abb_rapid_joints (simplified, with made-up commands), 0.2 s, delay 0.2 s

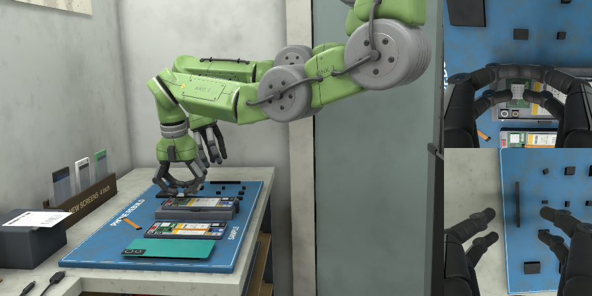R joints 12 -9 81 23 58 -147 -43, 456 -278 84, -28 5 -96, 1 100 5, 56, tips 18 -36 147, 18 36 146, -18 36 147, -18 -36 146. L joints -28 -1 60 39 48 -113 66, 494 -73 49, 0 -21 -98, -100 0 1, 0, tips 18 8 130, 18 -5 130, -18 -14 131, -18 14 131. Torso joints 788. Base. Camera 195 910 349, 19 -96 -19, -98 -19 -5
T_ROB_R: MoveAbsJ [11.7,-8.7,81.4,23.0,58.5,-146.6,-42.9], v10, fine, tool0;
T_ROB_R: g_MoveTo 55.8;
T_ROB_R: Set_thumb [18.4,-36.0,146.8];
T_ROB_R: Set_index [18.4,35.8,146.4];
T_ROB_R: Set_middle [-18.4,36.2,146.7];
T_ROB_R: Set_ring [-18.4,-36.4,146.4];
T_ROB_L: MoveAbsJ [-27.8,-1.3,60.3,38.9,47.7,-112.6,65.8], v10, fine, tool0;
T_ROB_L: g_MoveTo 0.0;
T_ROB_L: Set_thumb [18.4,8.0,130.0];
T_ROB_L: Set_index [18.4,-5.1,130.4];
T_ROB_L: Set_middle [-18.4,-14.1,130.9];
T_ROB_L: Set_ring [-18.4,14.1,131.1];
Set_torso [787.9];
Set_base [0.0,0.0,0.0];

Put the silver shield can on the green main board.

T_ROB_R: g_MoveTo 55.6;
T_ROB_R: Set_thumb [18.4,-36.1,146.8];
T_ROB_R: Set_index [18.4,35.7,146.4];
T_ROB_R: Set_middle [-18.4,36.9,146.8];
T_ROB_R: Set_ring [-18.4,-36.1,146.3];
T_ROB_L: MoveAbsJ [-27.7,-1.0,59.8,38.7,47.5,-112.2,65.4], v10, fine, tool0;
T_ROB_L: Set_thumb [18.4,6.0,129.3];
T_ROB_L: Set_index [18.4,-2.1,128.7];
T_ROB_L: Set_middle [-18.4,-9.8,128.7];
T_ROB_L: Set_ring [-18.4,9.8,128.9];
